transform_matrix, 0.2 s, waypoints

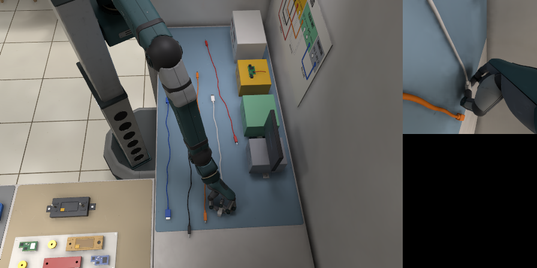R 27 -711 6, -52 -47 -71, 67 -74 -1, 4, tips 18 33 106, 18 60 108, 6 45 63. Base. Camera -171 -873 1076, 26 39 -88, 85 -53 1
matrix: 0.523 0.673 -0.524 0.027 0.481 -0.740 -0.470 -0.711 -0.703 -0.006 -0.711 0.006; gripper: 0.004; thumb: 0.018 0.033 0.106; index: 0.018 0.060 0.108; middle: 0.006 0.045 0.063
base: 0.000 0.000 0.000

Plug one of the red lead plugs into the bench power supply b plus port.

matrix: 0.531 0.662 -0.530 0.016 0.473 -0.750 -0.463 -0.731 -0.703 -0.005 -0.711 0.002; gripper: 0.000; thumb: 0.018 0.042 0.102; index: 0.020 0.049 0.102; middle: 0.006 0.044 0.063
